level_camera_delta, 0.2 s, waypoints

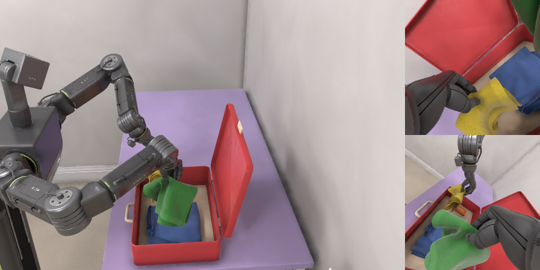R -110 805 1080, 0 100 0, 12 0 99, 4, tips 13 34 103, 13 51 106, 3 50 106, -11 44 103, -24 44 92. L -168 902 1319, -4 100 0, -99 -4 -10, 2, tips 14 -34 104, 19 -50 106, 3 -48 106, -11 -41 102, -23 -42 92. Base. Camera 1097, 0 51 86, 100 0 0

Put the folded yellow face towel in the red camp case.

R500501501500500500496t504525486i503481492m501489495r500498499 L524546502500505496498t502472484i498519491m500510495r500501500l500500500 B500500500
